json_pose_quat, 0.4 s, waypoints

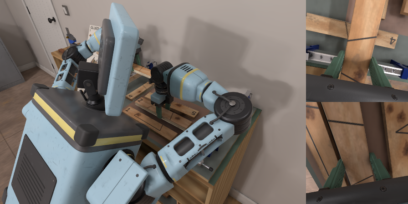R 430 -58 57, 0 1 -100, 100 5 0, 50. L 555 254 141, 0 -26 -97, -100 -2 0, 50. Base. Camera -39 -480 612, 55 57 -61, 68 -73 -6
{"right": {"position": [0.430, -0.058, 0.057], "rotation": [0.002, -0.691, -0.723, -0.001], "gripper": 0.050}, "left": {"position": [0.555, 0.254, 0.141], "rotation": [0.093, 0.707, -0.695, 0.093], "gripper": 0.050}, "base": [0.000, 0.000, 0.000]}

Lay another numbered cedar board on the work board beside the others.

{"right": {"position": [0.427, -0.042, 0.047], "rotation": [0.002, -0.694, -0.720, -0.002], "gripper": 0.040}, "left": {"gripper": 0.040}}
